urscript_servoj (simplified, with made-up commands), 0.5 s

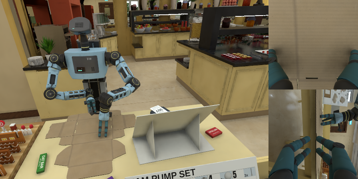R joints 36 16 -120 112 -51 -98 103, 293 46 800, 93 29 -24, 24 3 97, 14, tips 19 -15 131, 19 15 131, -19 15 131, -19 -15 131. L joints 43 32 -47 89 59 -91 46, 507 153 800, 3 -20 -98, -99 -13 0, 112, tips 19 93 114, 19 -94 113, -19 -95 112, -19 95 112. Torso joints 662. Base. Camera 1369 351 1491, -90 2 -44, 4 100 -3
right: servoj([0.6260, 0.2709, -2.0932, 1.9628, -0.8884, -1.7167, 1.8024])
right: rq_move(223)
right: set_thumb([0.019, -0.015, 0.131])
right: set_index([0.019, 0.015, 0.131])
right: set_middle([-0.019, 0.015, 0.131])
right: set_ring([-0.019, -0.015, 0.131])
left: servoj([0.7471, 0.5671, -0.8256, 1.5487, 1.0291, -1.5823, 0.8060])
left: rq_move(0)
left: set_thumb([0.019, 0.093, 0.114])
left: set_index([0.019, -0.094, 0.113])
left: set_middle([-0.019, -0.095, 0.112])
left: set_ring([-0.019, 0.095, 0.112])
set_torso([0.662])
set_base([0.000, 0.000, 0.0000])

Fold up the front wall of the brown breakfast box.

right: servoj([0.6284, 0.2742, -2.0918, 1.9652, -0.8864, -1.7140, 1.8033])
left: servoj([0.7552, 0.5202, -0.8442, 1.5210, 1.0073, -1.5698, 0.8230])
left: set_thumb([0.019, 0.094, 0.113])
left: set_index([0.019, -0.095, 0.112])
left: set_middle([-0.019, -0.089, 0.117])
left: set_ring([-0.019, 0.089, 0.117])
set_base([0.000, 0.000, 0.0003])
